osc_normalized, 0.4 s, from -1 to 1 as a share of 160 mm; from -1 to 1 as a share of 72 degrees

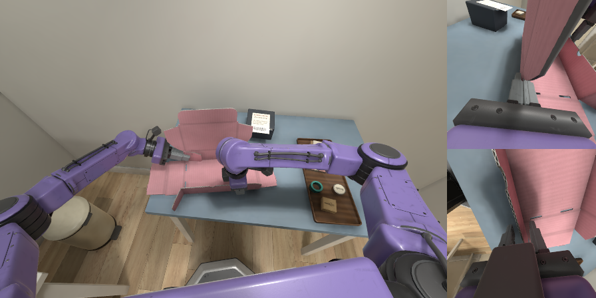R 394 -105 50, 4 -15 -99, 99 -10 5, 34. L 554 77 35, -9 -90 -43, -99 10 0, 5. Base. Head -8 53. Camera 124 -10 634, 60 -8 -80, -14 -99 0

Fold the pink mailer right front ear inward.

[-0.027, -0.211, 0.004, -0.052, -0.001, -0.005, 0.70, 0.000, 0.000, 0.000, 0.000, 0.000, 0.000, 1.00, 0.000, 0.000, 0.000, 0.000, 0.000]
